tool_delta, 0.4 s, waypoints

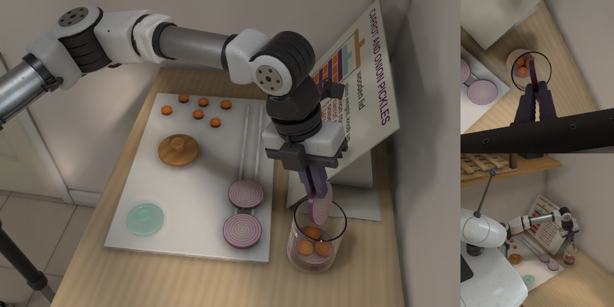R 133 522 389, 31 93 -19, 79 -36 -49, 7. Base. Camera 717, 0 75 66, 100 1 0

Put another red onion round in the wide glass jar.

R500487551495501500493
